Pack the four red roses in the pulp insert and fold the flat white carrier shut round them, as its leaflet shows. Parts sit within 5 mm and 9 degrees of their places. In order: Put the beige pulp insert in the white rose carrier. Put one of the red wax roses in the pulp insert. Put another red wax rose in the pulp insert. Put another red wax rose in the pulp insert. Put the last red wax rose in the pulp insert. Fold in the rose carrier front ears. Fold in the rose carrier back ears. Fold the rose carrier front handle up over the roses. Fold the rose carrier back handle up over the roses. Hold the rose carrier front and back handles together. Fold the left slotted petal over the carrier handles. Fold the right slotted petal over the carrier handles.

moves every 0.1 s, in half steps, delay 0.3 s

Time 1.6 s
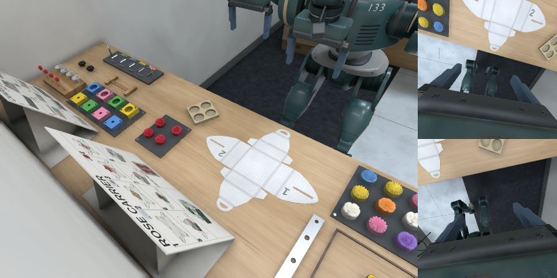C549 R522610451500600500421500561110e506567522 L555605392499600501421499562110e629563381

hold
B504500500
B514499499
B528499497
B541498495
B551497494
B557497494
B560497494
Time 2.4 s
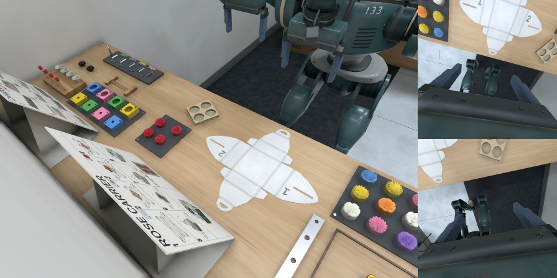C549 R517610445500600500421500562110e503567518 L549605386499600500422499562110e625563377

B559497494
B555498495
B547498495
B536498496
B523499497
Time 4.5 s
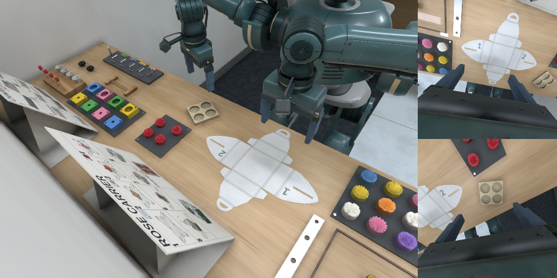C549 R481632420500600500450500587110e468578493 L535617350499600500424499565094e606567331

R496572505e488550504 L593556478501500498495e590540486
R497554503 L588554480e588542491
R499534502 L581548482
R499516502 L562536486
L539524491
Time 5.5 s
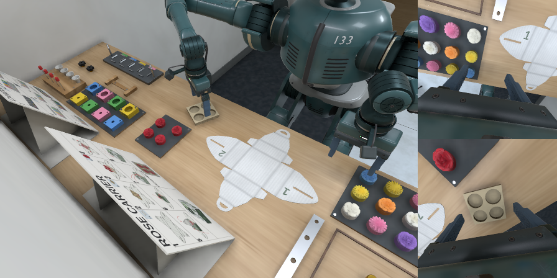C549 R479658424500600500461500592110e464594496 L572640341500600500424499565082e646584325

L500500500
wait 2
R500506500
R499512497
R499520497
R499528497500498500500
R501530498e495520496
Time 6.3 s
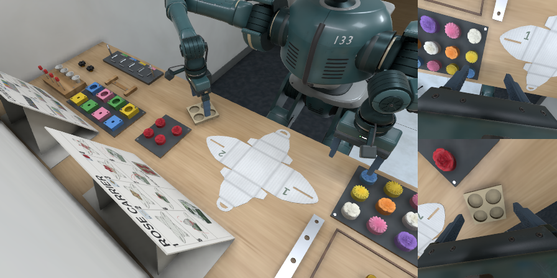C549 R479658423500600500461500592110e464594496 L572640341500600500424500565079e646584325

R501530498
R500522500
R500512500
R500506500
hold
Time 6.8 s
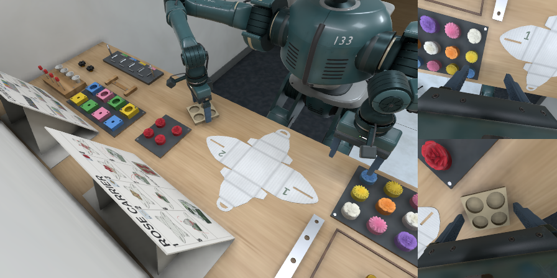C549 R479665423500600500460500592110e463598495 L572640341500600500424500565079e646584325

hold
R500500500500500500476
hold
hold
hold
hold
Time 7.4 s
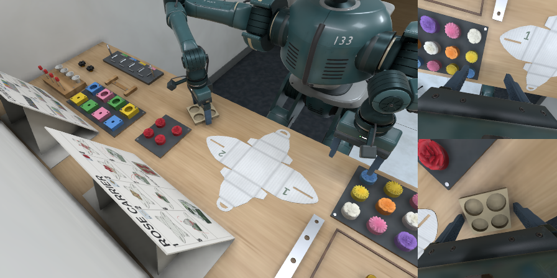C549 R479667423500600500460500592109e462598494 L572640341500600500424500565079e646584325

hold
R500500500500500500492
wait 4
R500488500
R501474498
R508456488
R520446475500498500500
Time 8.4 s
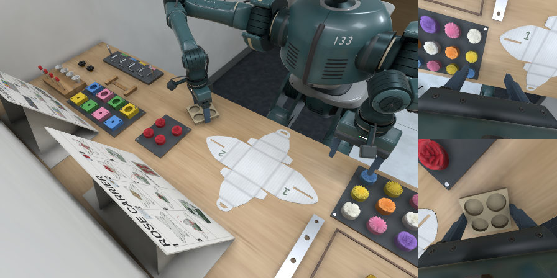C549 R479667423500600500460500592091e462598494 L572640341500600500424500565079e646584325

R534452453500494500500
R548466430500490500500e489450411
R557482416501482498500e494448392
R562494410499476497500
R565502408498474499500
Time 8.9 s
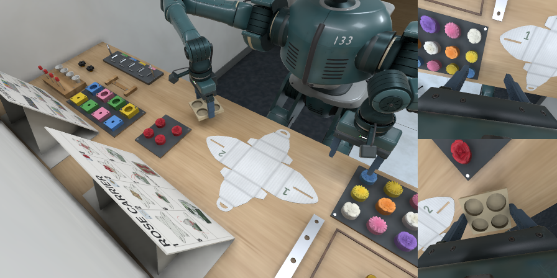C549 R484655415499600500458500591091e462592488 L572640341500600500424500565079e646584325

R565502408498472499500
R565502408498472499500e526488386
R564504410498472499500e533494391
R562506410498474499500e537502396
R558510415499478497500e540510406
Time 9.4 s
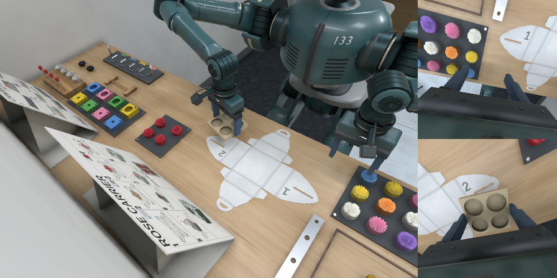C549 R501654390500600500438499579091e463583456 L572640341500600500424500565079e646584325

R552518425499486497500e542510419
R544524437498492499500e537516432
R529524455e528516453
R516516472
R507508487
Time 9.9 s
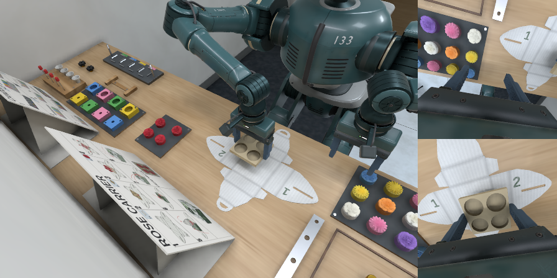C549 R517657368500600500424500565091e473583428 L572640341500600500424500565079e646584325

hold
hold
R500500500
hold
hold
hold
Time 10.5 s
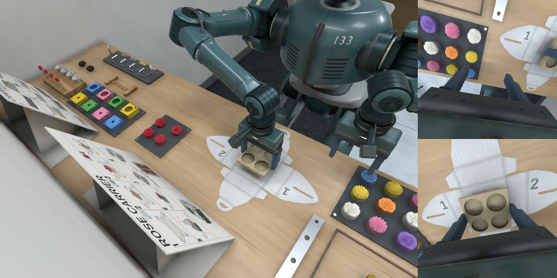C549 R520660363500600500424500565091e478586421 L572640341500600500424500565079e646584325

R496504499
R495512496
R495520496500498500500
R495522496
R494522498
R496520499
R498514499
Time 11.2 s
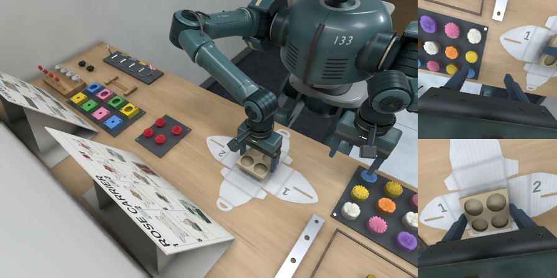C549 R519663362500600500423500564091e478587421 L572640341500600500424500565079e646584325

R500506500500500500511
R500502500
hold
hold
hold
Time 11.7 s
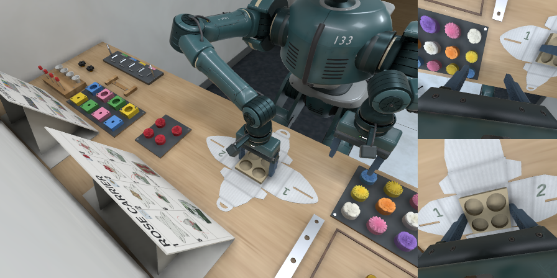C549 R519666362500600500423500564093e477590420 L572640341500600500424500565079e646584325

hold
R500490500
R497476501
R487458508
R471450517500502500492
R449456531500512500500
R428468542500522500483
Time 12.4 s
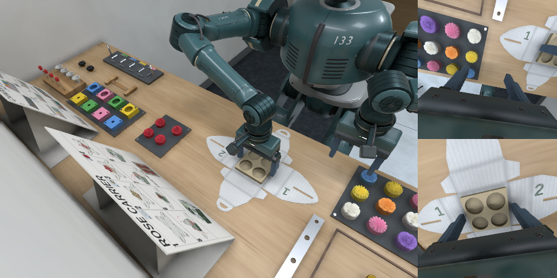C549 R518664362500600500423500564102e477589421 L572640341500600500424500565079e646584325

R414482550500530500500e462486578
R408494554502538501487
R406500556502542501500
R405500557500540500486
R405500557500540500500
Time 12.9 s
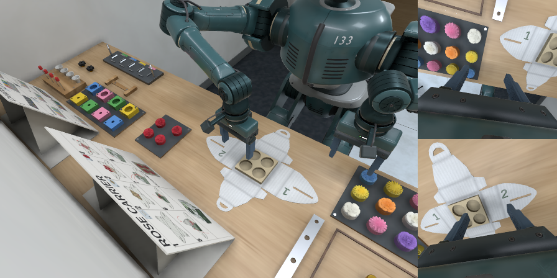C549 R503654371500600499433501575084e469584436 L572640341500600500424500565079e646584325

R406500556502540501487e484506575
R406502554502540501500e490504569
R408502554502538501494
R419510549502530501500
R433516540500520500500
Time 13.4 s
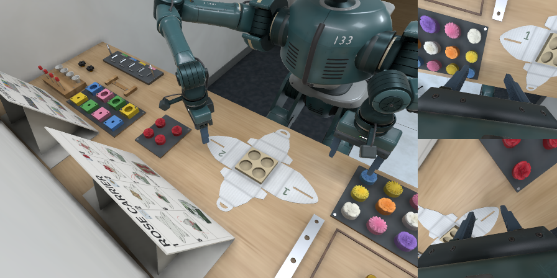C549 R477654387500600499467501594053e461586459 L572640341500600500424500565079e646584325

R452518527499510502500
R471514515
R487508508
hold
hold
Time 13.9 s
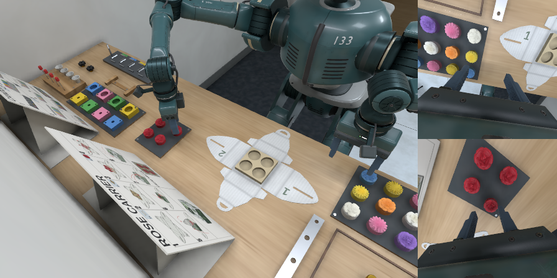C549 R458657398500600500490500600047e460590472 L572640341500600500424500565079e646584325

hold
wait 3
R504504501
R506508502
R508518503
R505524504
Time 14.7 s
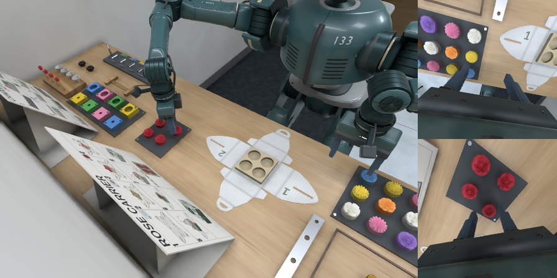C549 R456658400500600500491500600047e460591473 L572640341500600500424500565079e646584325

R503522503
R502518501
hold
hold
R500500500500500500483
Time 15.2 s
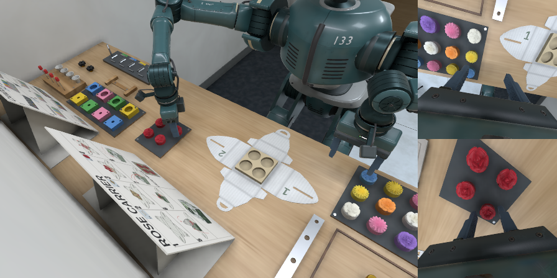C549 R457663400500600500491500600047e459592474 L572640341500600500424500565079e646584325

hold
hold
hold
hold
R500500500500500500494
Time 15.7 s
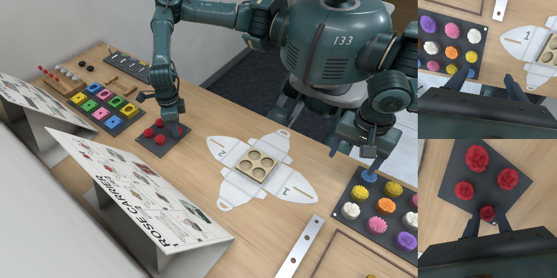C549 R457664400500600500491500600034e459593473 L572640341500600500424500565079e646584325

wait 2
R503490499e503488499
R508478494
R523464483
R543460469
R564468453
R578480441501500498500
R586494437e513478422
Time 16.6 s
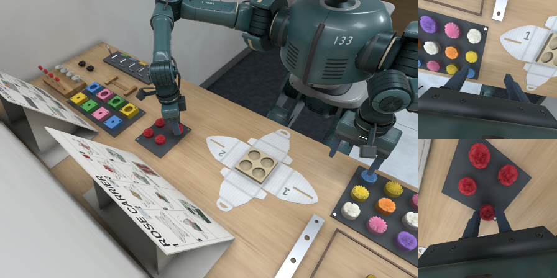C549 R460659398500600500491500600033e460590472 L572640341500600500424500565079e646584325

R586500437
R589502436
R587502435
R587502435
R589502436e541490415
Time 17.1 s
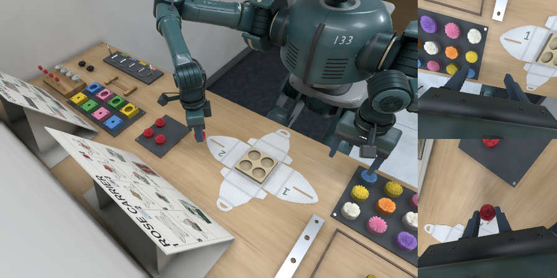C549 R480655383500600500491500600033e463584454 L572640341500600500424500565079e646584325

R586504437e547492417
R584504439e549500422
R575510446e546508431
R563514455e542510443
R544512467e531508460
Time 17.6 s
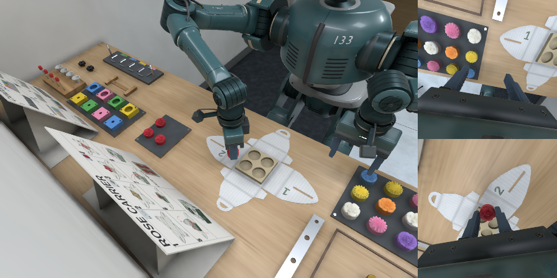C549 R504655365500600500491500600033e473582430 L572640341500600500424500565079e646584325

R526508480
R512504490501500498500
R503502497
hold
hold
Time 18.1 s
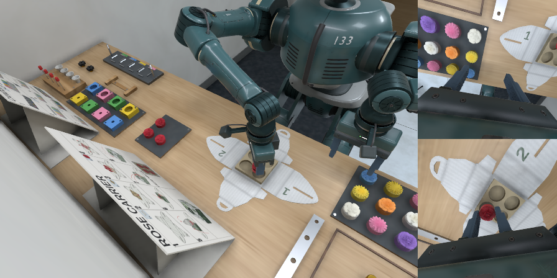C549 R519658354500600500491500600033e483584417 L572640341500600500424500565079e646584325

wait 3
R500502500
R500508500
R499514502
R497516501
R498518499
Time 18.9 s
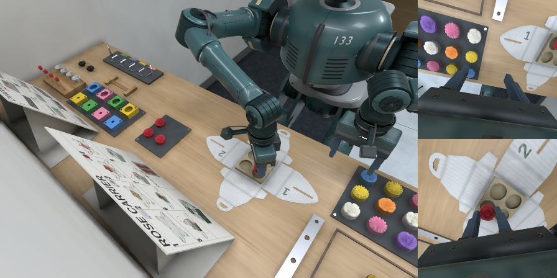C549 R519658354500600500491500600033e483585416 L572640341500600500424500565079e646584325

R498518499
R500514500
R500508500
R500504500
hold
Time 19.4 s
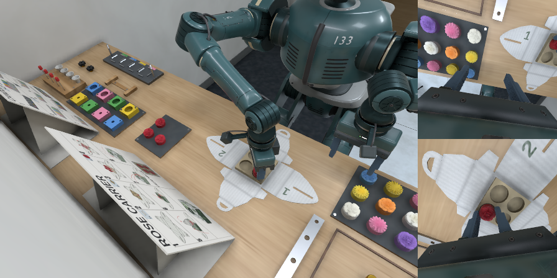C549 R519663354500600500491500600033e483587415 L572640341500600500424500565079e646584325

hold
R500500500500500500508
hold
R500500500500500500510
R500500500500500500505
hold
R500494500
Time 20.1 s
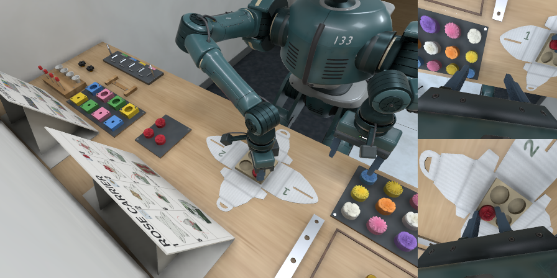C549 R519664354500600500491500600034e482588415 L572640341500600500424500565079e646584325

R497484501
R487470506
R471460515500500500503
R444460527
R424470534500500500503
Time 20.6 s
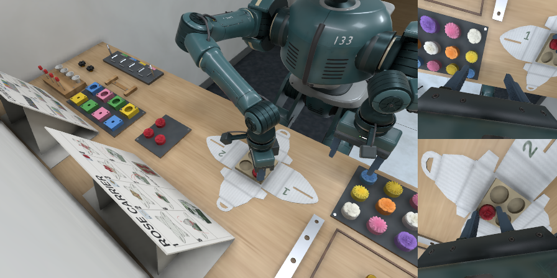C549 R519662354500600500491500600039e482587416 L572640341500600500424500565079e646584325

R411484542e457490565
R404494544
R401500545499500502500
R401502545
R400500547500500500503
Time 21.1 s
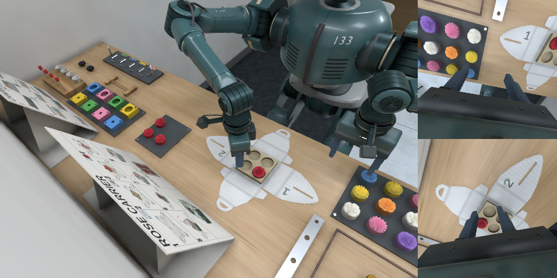C549 R503654362500600500491500600042e473583429 L572640341500600500424500565079e646584325

R400500547e475508563
R400500547
R403498546
R403502546
R405504545
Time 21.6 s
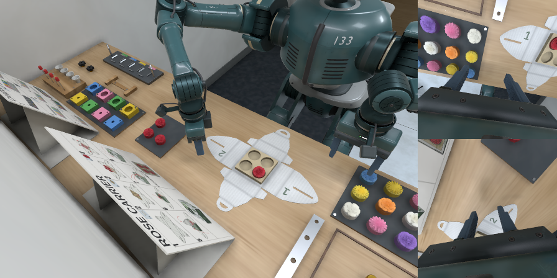C549 R476654375501600499491501600045e464586448 L572640341500600500424500565079e646584325

R416510540e493508531
R428516534
R451516523
R472514513
R488508504
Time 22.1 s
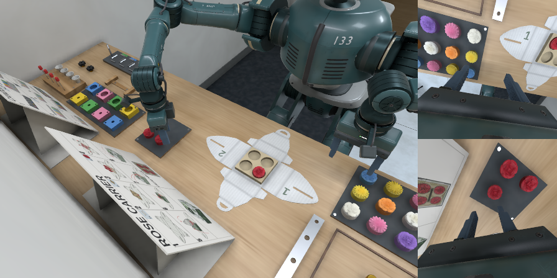C549 R450655387501600500491500600045e460589460 L572640341500600500424500565079e646584325

hold
R500500500
hold
hold
hold
hold
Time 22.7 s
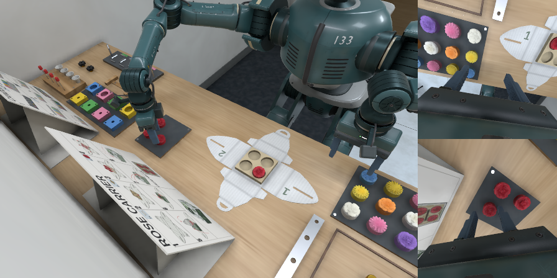C549 R443658391500600500491500600045e459591462 L572640341500600500424500565079e646584325

hold
R501504503
R505508504
R505518504
R505524504
R502522505
R501518503
R500510500
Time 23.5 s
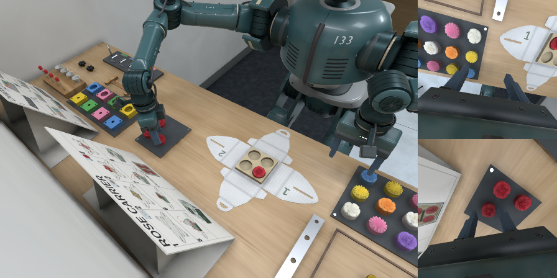C549 R444661391500600500490500600045e459592463 L572640341500600500424500565079e646584325

hold
hold
R500500500499500502484
hold
hold
hold
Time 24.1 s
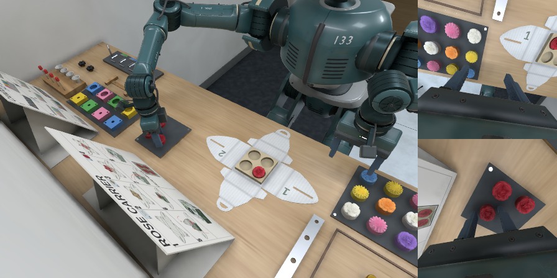C549 R444664392500600500491500600045e459594463 L572640341500600500424500565079e646584325

hold
R500500500500500500494
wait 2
R503490499
R510478497
R527464490
R548460483
R572468477
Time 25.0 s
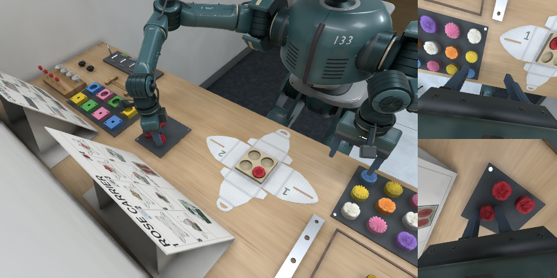C549 R444663392500600500491500600033e459593464 L572640341500600500424500565079e646584325

R587480470e508478471
R598492465503500499500e512476462
R602498464
R602502464
R599502465
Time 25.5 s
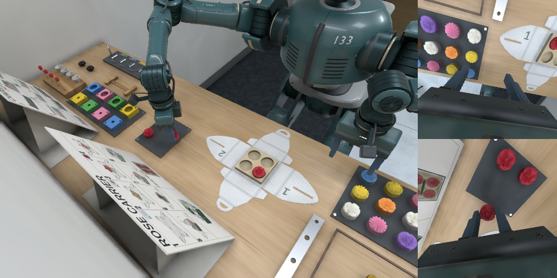C549 R459655386499600500491500600033e460588460 L572640341500600500424500565079e646584325

R601502466
R602502464e526484439
R602502464e532484435
R602502464e534488434
R599504465e539492433
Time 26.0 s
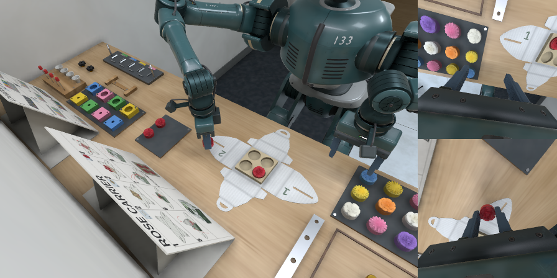C549 R487655377499600500491499600033e465584446 L572640341500600500424500565079e646584325

R594506468e542494436
R585510471e540500442
R573512475e537502450
R551512482
R532508488
